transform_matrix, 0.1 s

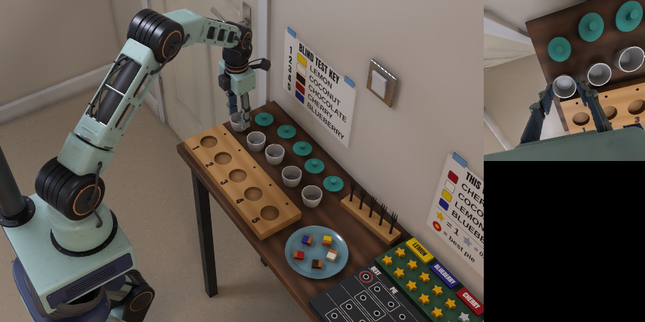R 583 209 877, 1 0 -100, -2 -100 0, 52. Base. Camera -136 -929 2164, 36 57 -74, 83 -56 -2
matrix: 1.000 -0.021 0.013 0.583 -0.021 -1.000 0.003 0.209 0.013 -0.003 -1.000 0.877; gripper: 0.052
base: 0.000 0.000 0.000

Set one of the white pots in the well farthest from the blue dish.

matrix: 1.000 -0.021 0.012 0.564 -0.021 -1.000 0.002 0.205 0.012 -0.003 -1.000 0.912; gripper: 0.048
